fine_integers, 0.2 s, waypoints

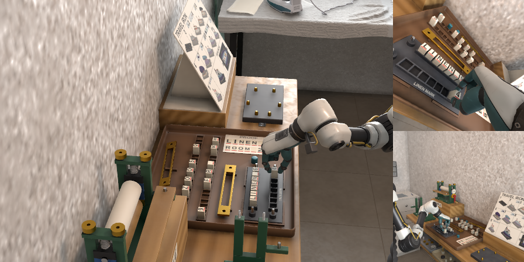R 371 -389 912, -8 -13 -99, 85 -52 -1, 6, tips 15 31 124, 16 59 126, 7 45 63, -10 43 56, -22 42 51. Base. Camera 1086 721 1874, -33 -77 -54, -92 40 -1
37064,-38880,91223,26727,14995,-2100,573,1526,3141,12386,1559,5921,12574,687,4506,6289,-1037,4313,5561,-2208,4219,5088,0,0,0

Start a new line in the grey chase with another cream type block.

37058,-38865,90689,26722,14996,-2109,0,1623,4275,12046,1760,4635,12152,684,4505,6274,-1011,4256,5572,-2154,4175,5093,-1,5,1
